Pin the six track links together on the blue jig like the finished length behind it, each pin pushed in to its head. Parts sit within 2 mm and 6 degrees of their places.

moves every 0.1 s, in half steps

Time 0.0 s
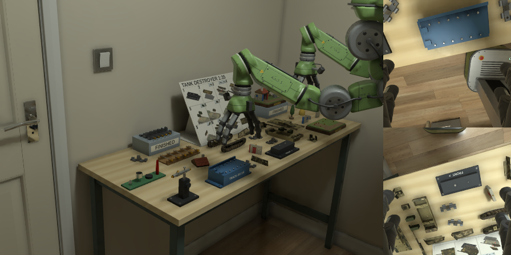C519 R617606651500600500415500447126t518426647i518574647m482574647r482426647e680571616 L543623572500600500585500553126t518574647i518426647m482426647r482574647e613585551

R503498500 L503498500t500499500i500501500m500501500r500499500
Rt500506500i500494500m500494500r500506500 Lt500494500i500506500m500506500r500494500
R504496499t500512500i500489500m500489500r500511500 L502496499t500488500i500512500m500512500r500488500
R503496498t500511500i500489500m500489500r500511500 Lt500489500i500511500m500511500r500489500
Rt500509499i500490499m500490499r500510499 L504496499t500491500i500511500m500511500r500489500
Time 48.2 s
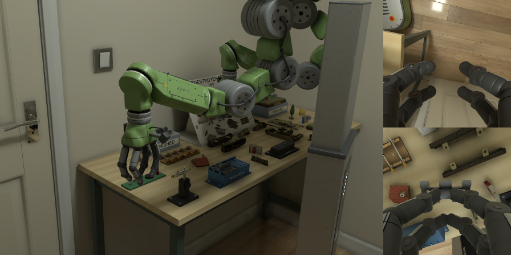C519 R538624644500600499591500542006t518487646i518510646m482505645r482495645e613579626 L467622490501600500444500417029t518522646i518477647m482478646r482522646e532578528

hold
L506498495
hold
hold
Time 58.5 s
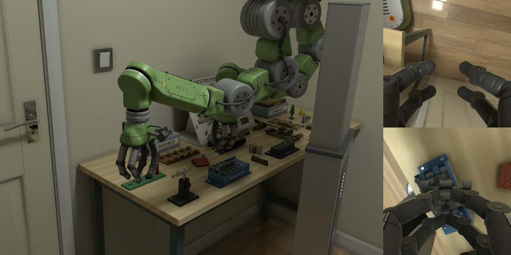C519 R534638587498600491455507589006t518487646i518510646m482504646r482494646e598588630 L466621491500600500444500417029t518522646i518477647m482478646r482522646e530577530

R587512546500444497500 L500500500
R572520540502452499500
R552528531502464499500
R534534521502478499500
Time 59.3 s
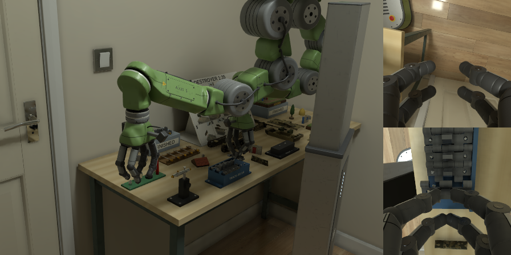C519 R548647596502600492428507569006t518487646i518510646m482504646r482494646e614587638 L466621491500600500444500417029t518522646i518477647m482478646r482522646e530578530

hold
hold
R501510502
R500520503
R500520503
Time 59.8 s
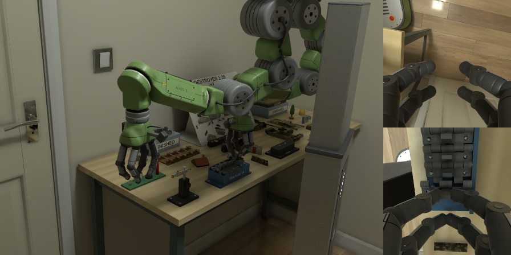C519 R548649596502600492428507569006t518487646i518510646m482504646r482494646e614588638 L466621491500600500444500417029t518522646i518477647m482478646r482522646e530578530

R498514501
R501510502
R501508502
R501510502
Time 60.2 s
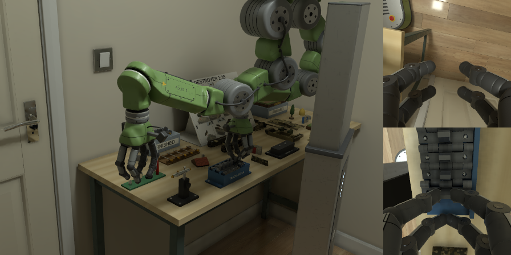C519 R548652596502600492428507569006t518487646i518510646m482504646r482494646e614589638 L466621491500600500444500417029t518522646i518477647m482478646r482522646e530578530

R501514502
hold
hold
hold
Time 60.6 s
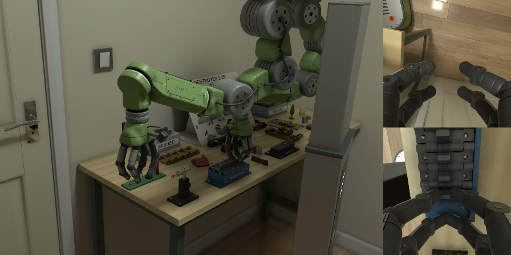C519 R548653596502600492428507569006t518487646i518509646m482504646r482494646e614589638 L466621491500600500444500417029t518522646i518477647m482478646r482522646e530578530

Rt500512495i500483492m500482490r500518491 L497502532500486500500
Rt500504498i500494498m500493497r500506497 L493508566500470500500
R501498502t500499500i500501500m500501500r500499500 L488512598500456500500
Rt500499500i500501500m500501500r500499500 L485514621500446500500
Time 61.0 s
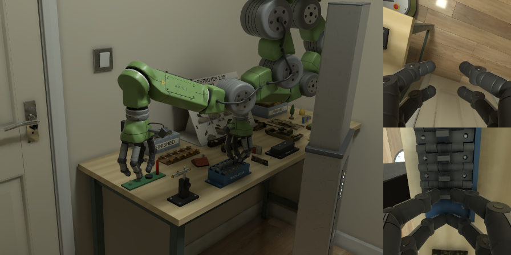C519 R548653596502600492428507569008t518486646i518510646m482505647r482492647e614589638 L464623503500600500461500408029t518522646i518477647m482478646r482522646e533577534

Rt500499500i500502500m500502500r500499500 L484516632500442500500
R501492502t500498500i500502500m500502500r500498500 L485516633500440500500
R501466502t500495500i500505500m500507500r500493500 L485516633501438502500
R498440507500502500500t500489500i500509500m500516500r500487500 L483518635503438500500
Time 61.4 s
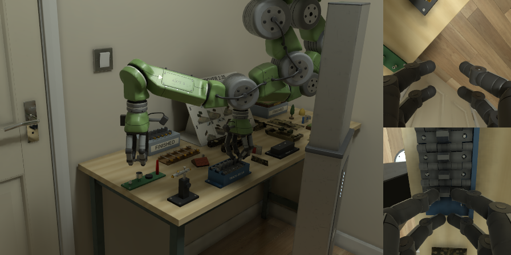C519 R548650596502600492428507569015t518482646i518513646m482508647r482489647e614588638 L461627531500600499504499400029t518522646i518477647m482478646r482522646e537575541

R476430531500514500500t500492500i500509500 L483518635503438500500e487502523
R455436560500528500500t500497500 L483516635503438500500e478510524
R442460588502542499500t500502500 L480516634501440502500
R435484609503552500500t500503500 L482516636501440502500
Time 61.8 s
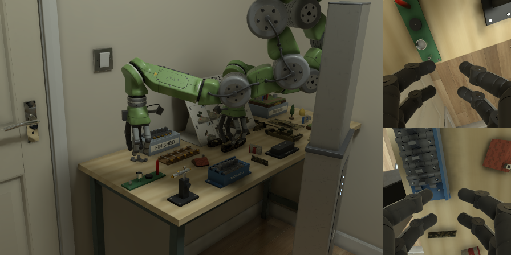C519 R539638607501600491442508581030t518476646i518522646m482522647r482478647e613584634 L457631559500600499547499412029t518522646i518477647m482478646r482522646e533575547

R438496619504556499500i500501501 L483518635503438500500
R445498624504556499500 L483516635503438500500
R447500625504554499500 L480516634503440500500
R447498625503550500500 L482518633501440502500
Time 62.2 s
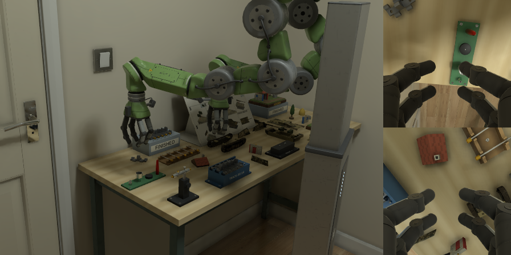C519 R527637633498600493478507597029t518478646i518523647m482522647r482478647e604585629 L454635588501600499581499441029t518522646i518477647m482478646r482522646e523572556

R449498626503548500500 L482526630501440502500
R456498628506548501500 L485538621501444502500
R475498631504550499500 L488556588502460503500
R502498633504552499500 L493566553504476502500
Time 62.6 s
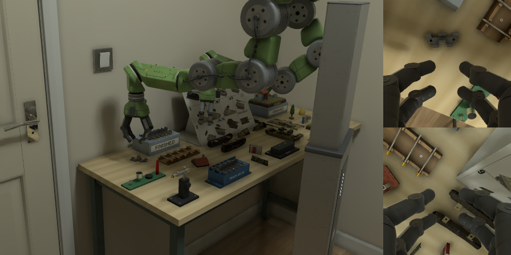C519 R518637660497600495513506599029t518478646i518523647m482522647r482478647e591585634 L450643612501600499597499476029t518522646i518477647m482478646r482522646e513570570

R536496624504552499500 L499556521503488500500
R563496616504552499500 L501538504
R582496606504550499500 L503520498
R591498601503550498500
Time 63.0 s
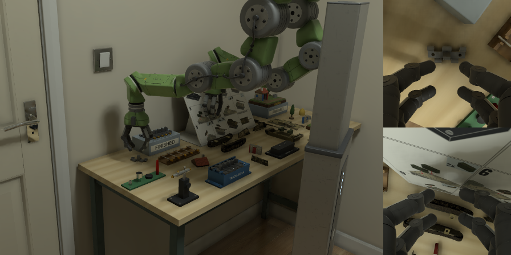C519 R529636685496600497549504587029t518478646i518523647m482522647r482478647e590585638 L450653615501600499598499481029t518522646i518477647m482478646r482522646e511572572

R598500596503550498500
R599500595502550496500
R605498586502550496500
R611498578502550496500
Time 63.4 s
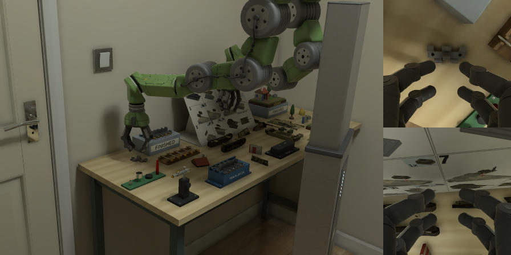C519 R550636705497600499577503564029t518478646i518523647m482522647r482478647e592585641 L450653615501600500598499481029t518522646i518477647m482478646r482522646e511572572

R618498567502548496500
R624498558502548496500
R626498551502548496500
R622498549500550497500 L500498497
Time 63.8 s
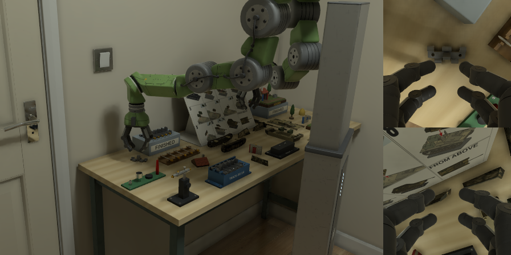C519 R575636718498600500594502534029t518478646i518523647m482522647r482478647e595585644 L450653615501600500598499481029t518522646i518477647m482478646r482522646e511572572

R603498551500548497500
R582498550500542497500
R556498540500534497500
R535498526500524497500
